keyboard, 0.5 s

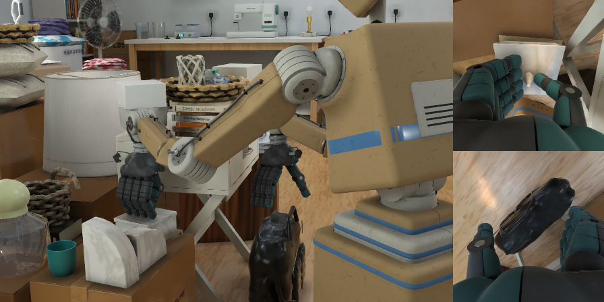R 185 582 1851, 9 99 -14, -86 0 -51, 156, tips 0 -96 181, 43 93 184, 14 93 184, -14 93 184, -43 93 184. L -257 555 1665, 0 100 0, 48 0 87, 23, tips 0 25 178, 43 -24 182, 14 -24 182, -14 -24 182, -43 -24 182. Camera 982, 0 22 97, 100 2 0

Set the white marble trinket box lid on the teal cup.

L> r13 x23 thumb 0 -11 -4 index 0 6 -2 middle 0 7 -2 ring 0 8 -2 little 0 7 -2
